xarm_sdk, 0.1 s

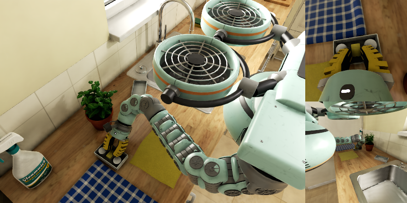R 337 -461 939, 71 1 -70, 0 -100 -1, 22. Camera 600 -97 1725, -55 -36 -76, -56 83 1
arm.set_servo_cartesian([336.9, -460.8, 939.3, -179.1, -45.2, -0.6])
arm.set_gripper_position(218)

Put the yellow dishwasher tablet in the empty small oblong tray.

arm.set_servo_cartesian([336.9, -460.8, 946.3, -179.0, -45.2, -0.6])
arm.set_gripper_position(170)
